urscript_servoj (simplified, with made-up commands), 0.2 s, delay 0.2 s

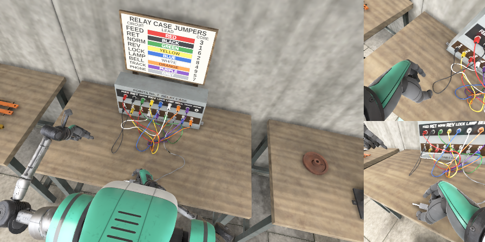R joints 26 26 -65 125 8 -61 84, 332 126 905, -8 63 -77, 99 13 0, 28, tips 15 17 124, 15 76 126, 7 44 75, -10 40 66, -22 39 60. L joints -5 62 24 112 72 -77 81, 464 386 1023, 24 -70 -67, -58 -66 48, 27, tips 15 -18 124, 15 -76 125, 6 -43 74, -10 -40 66, -22 -39 59. Torso joints 297. Base. Camera -89 -86 2055, 60 3 -80, 19 -98 11
right: servoj([0.4555, 0.4594, -1.1319, 2.1838, 0.1450, -1.0633, 1.4589])
right: rq_move(181)
right: set_thumb([0.015, 0.017, 0.124])
right: set_index([0.015, 0.076, 0.126])
right: set_middle([0.007, 0.044, 0.075])
right: set_ring([-0.010, 0.040, 0.066])
right: set_little([-0.022, 0.039, 0.060])
left: servoj([-0.0922, 1.0755, 0.4163, 1.9620, 1.2495, -1.3516, 1.4116])
left: rq_move(183)
left: set_thumb([0.015, -0.018, 0.124])
left: set_index([0.015, -0.076, 0.125])
left: set_middle([0.006, -0.043, 0.074])
left: set_ring([-0.010, -0.040, 0.066])
left: set_little([-0.022, -0.039, 0.059])
set_torso([0.297])
set_base([0.000, 0.000, 0.0000])

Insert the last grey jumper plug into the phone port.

right: servoj([0.4442, 0.4702, -1.1310, 2.1421, 0.1431, -1.0093, 1.4518])
right: rq_move(195)
right: set_thumb([0.015, 0.023, 0.124])
right: set_index([0.014, 0.070, 0.126])
right: set_little([-0.021, 0.039, 0.059])
left: servoj([-0.0913, 1.0760, 0.4150, 1.9616, 1.2495, -1.3513, 1.4120])
left: rq_move(184)
left: set_little([-0.021, -0.039, 0.059])
